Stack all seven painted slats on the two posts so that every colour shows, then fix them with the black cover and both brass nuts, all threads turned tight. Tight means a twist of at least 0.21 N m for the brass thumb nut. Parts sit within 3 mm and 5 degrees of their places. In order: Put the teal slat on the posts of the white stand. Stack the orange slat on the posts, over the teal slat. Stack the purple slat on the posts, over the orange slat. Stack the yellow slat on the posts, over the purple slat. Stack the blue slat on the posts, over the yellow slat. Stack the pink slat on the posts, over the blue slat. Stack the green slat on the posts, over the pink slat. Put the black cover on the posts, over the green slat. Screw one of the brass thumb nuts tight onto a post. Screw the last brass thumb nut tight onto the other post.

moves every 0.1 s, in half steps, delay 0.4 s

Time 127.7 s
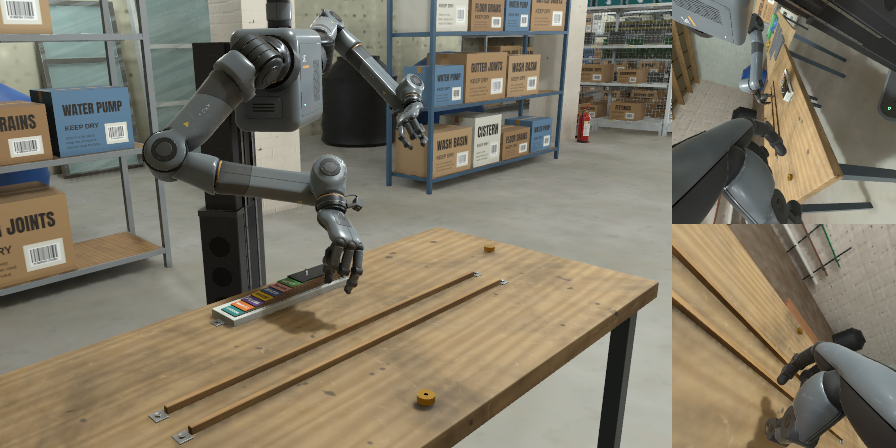C516 R500606529474594480550496414023t517521624i526578625m506544575r487540566e410551572 L561572716540585465553511584036t517490613i527418614m506456574r487460566e493482781

R537498405505506490500t501504499i500494499m500500499
R537498405505506490500t500499500i500502500m500500501
R537498405505508490500i500502500
R537498407505508490500e561492461
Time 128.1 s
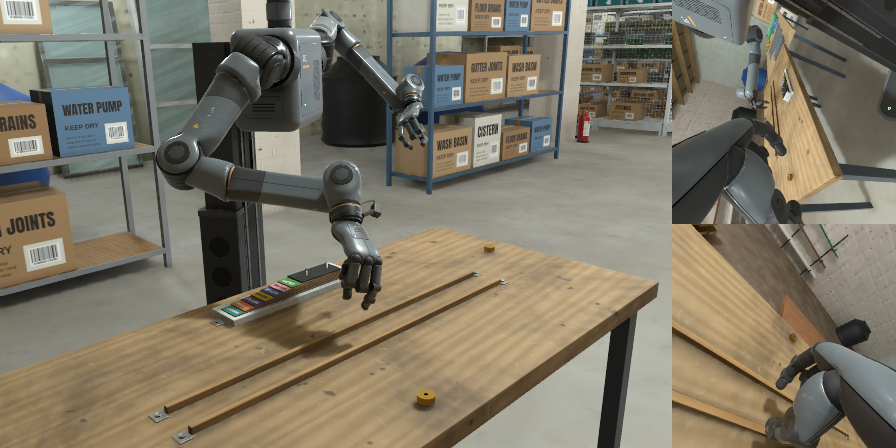C516 R509606507480597486546497411018t517522623i526570624m506544574r487540566e420553565 L561572716540585465553510584036t517490613i527418614m506456574r487460566e493482781

R537498405505506490500
R535500404503506490500
R535500404503506490500
R537502407505506490500
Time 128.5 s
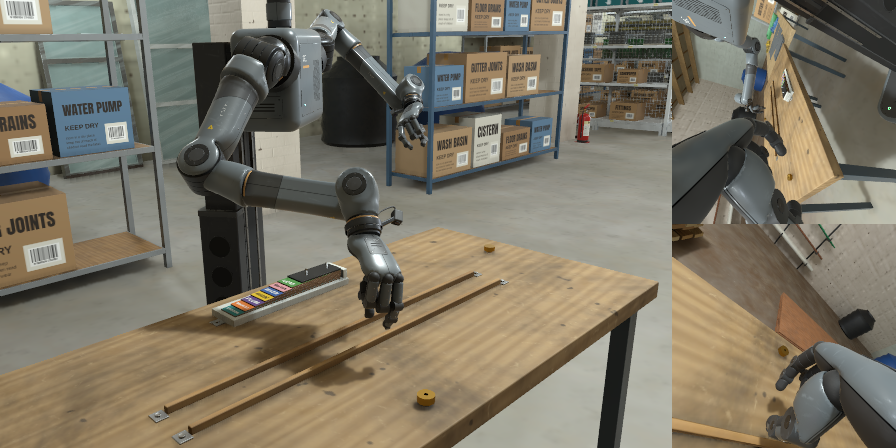C516 R518606487486599492541498409018t517522623i526570625m506544575r487540566e432554557 L561572716540585465553510584036t517490613i527418614m506456574r487460566e493482781

R535506408503506492500
R528518426500506494500
R518526447500506494500
R508530475500504496500
